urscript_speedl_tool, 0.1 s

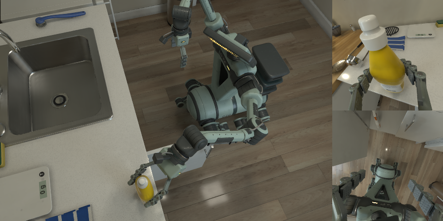R 65 890 749, 0 100 0, -29 0 96, 116. L -69 802 130, -66 51 -55, -64 0 77, 75. Camera 1839, 1 89 46, 100 -1 0

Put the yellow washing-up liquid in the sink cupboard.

speedl(in_tool([0.000, 0.000, 0.000, 0.00, 0.00, 0.00]), a=5) # right
rq_move(0) # right
speedl(in_tool([0.035, -0.001, -0.059, 0.00, 0.00, 0.00]), a=5) # left
rq_move(110) # left
